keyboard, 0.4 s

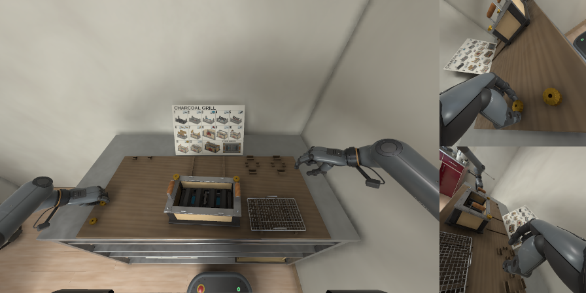R 328 465 341, -26 95 15, -82 -30 49, 21, tips 17 21 124, 26 72 125, 6 44 74, -13 40 66. L -543 660 301, -7 96 26, -90 5 -43, 10, tips 15 -27 123, 25 -62 125, 6 -44 69, -13 -41 61. Base. Head 0 45. Camera 693, 0 71 71, 100 0 0

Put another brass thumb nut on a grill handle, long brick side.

R> x1 L> r25 x10 middle 0 0 -3 ring 0 -1 -2
